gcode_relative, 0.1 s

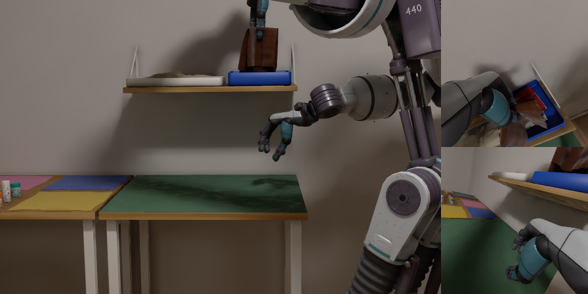R 513 -152 899, 34 19 -92, 93 -20 31, 44, tips 21 26 153, 30 90 155, 6 90 154. L 636 -244 1275, -2 1 -100, -71 71 2, 0, tips 21 -45 154, 30 -63 155, 5 -60 154. Base. Camera -784 1398 1202, 69 -71 -14, -72 -70 -1

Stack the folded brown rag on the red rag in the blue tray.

T1 G91 G1 X0.0 Y0.0 Z0.0 A0.0 B0.0 C0.0 S43.5
T2 G91 G1 X1.2 Y-2.1 Z-6.3 A0.6 B0.7 C0.1 S0.5
